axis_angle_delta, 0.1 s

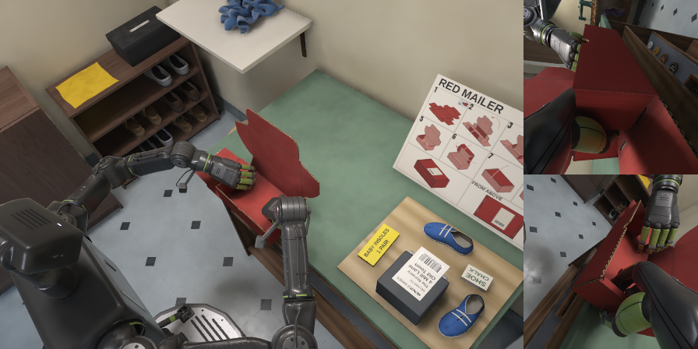R 513 -115 22, 16 -9 -98, 0 100 -9, 25, tips 16 33 123, 20 73 125, 4 72 125, -13 70 122, -28 71 109. L 555 82 19, 67 -15 -73, 2 98 -18, 0, tips 23 -48 120, 23 -60 126, 3 -55 124, -12 -51 121, -27 -53 109. Base. Camera 222 -609 1025, 30 54 -79, 74 -66 -17

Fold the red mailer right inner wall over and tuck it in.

right position: 0.1 -0.2 0.0; rotation: 1.00 0.04 -0.03 1.5; gripper: 0.8; thumb: 0.3 2.5 -1.1; index: 0.0 -1.9 -0.4; middle: 0.0 -1.0 -0.3; ring: 0.1 -0.6 -0.1; little: 0.0 -0.1 0.0
left position: 0.1 0.2 -1.3; rotation: 0.48 0.85 -0.23 1.1; thumb: -0.4 -2.1 -1.2; index: -0.3 2.0 -0.9; middle: 0.1 0.7 -0.4; ring: 0.0 0.4 -0.2; little: 0.0 0.1 0.0
base: 0.0 0.0 0.0
